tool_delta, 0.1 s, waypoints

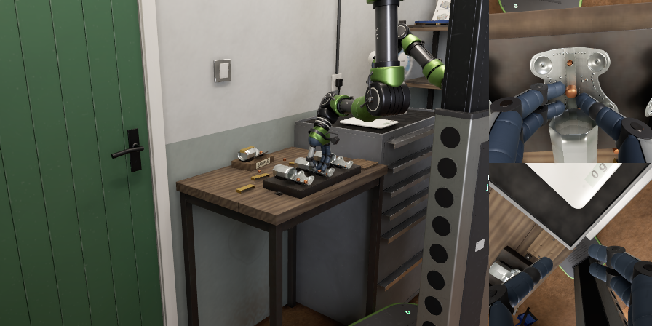R 558 273 1945, 0 100 0, 100 0 4, 39, tips 0 -29 145, 12 28 146, -12 28 146. L 261 504 1659, 0 100 0, -80 0 -60, 11, tips 0 15 145, 12 -14 147, -12 -13 146. Base. Camera 558, -1 28 96, 100 2 0

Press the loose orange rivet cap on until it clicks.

R500500500500500499499t500500500i500499500m500499500 L500500500500500501536t500520500i500482500m500479501 B500500500
